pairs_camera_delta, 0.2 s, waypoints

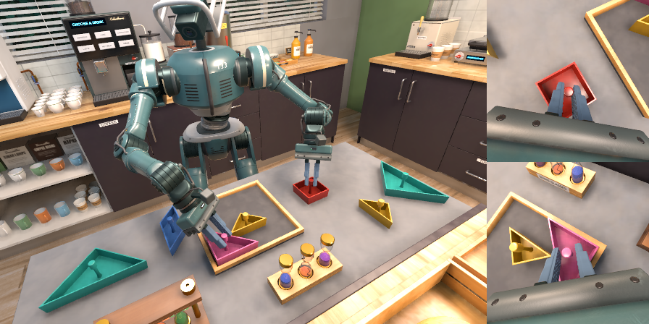R -50 193 642, 60 75 27, -34 54 -77, 26. L 218 65 815, -6 100 6, -96 -7 26, 15. Base. Camera 561, -8 -84 -54

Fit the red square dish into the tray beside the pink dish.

R: position x=+0 y=+0 z=+0 rotation rx=+0.0 ry=+0.0 rz=+0.0 grip=+14 | L: position x=+0 y=+0 z=+0 grip=-14 | base forward=+0 left=+0 turn_left=+0.0
